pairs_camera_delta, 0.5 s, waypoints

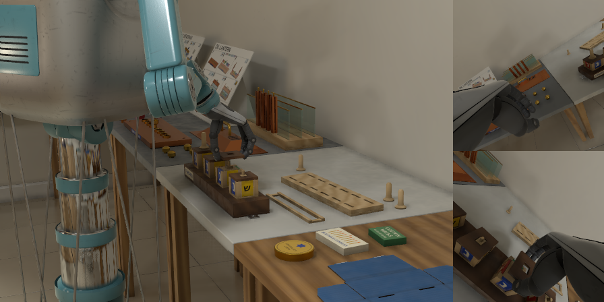R 11 6 1849, 3 97 24, 94 -11 31, 49, tips 15 13 124, 21 77 125, 4 77 126. L -363 -175 2216, 15 98 14, -85 20 -49, 12, tips 15 -33 124, 21 -60 126, 4 -61 125. Base. Camera 553, -3 -97 -23

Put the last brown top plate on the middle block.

R: position x=-4 y=+16 z=+9 rotation rx=+0.2 ry=-0.2 rz=+0.1 grip=-15 thumb thumb_x=+1 thumb_y=+14 thumb_z=-1 index index_x=-1 index_y=-9 index_z=-1 middle middle_x=+0 middle_y=-6 middle_z=-1 | L: position x=+0 y=+0 z=+0 grip=-1 thumb thumb_x=+0 thumb_y=+1 thumb_z=+0 index index_x=+0 index_y=-1 index_z=+0 middle middle_x=+0 middle_y=+0 middle_z=+0 | base forward=+0 left=+0 turn_left=+0.0
